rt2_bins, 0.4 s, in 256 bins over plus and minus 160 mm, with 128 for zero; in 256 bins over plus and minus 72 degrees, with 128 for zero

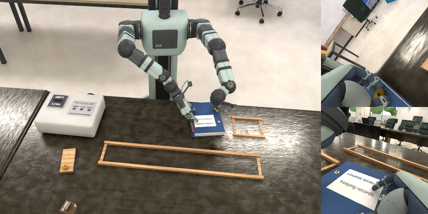R 554 138 44, 0 65 -76, 100 1 1, 35, tips 16 7 105, 14 73 106, 5 37 62, -8 34 54. L 515 256 49, 1 0 -100, 98 -19 1, 15, tips 16 -25 104, 20 -53 104, 5 -54 104, -8 -35 48. Base. Camera 1609 -94 1170, -71 3 -71, 5 100 0

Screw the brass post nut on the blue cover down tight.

0 128 128 128 128 128 128 133 128 128 128 128 128 128 128 128 128 128 128 128 128 128 128 128 128 108 197 130 136 130 128 124 129 128 124 129 128 129 129 128 128 128
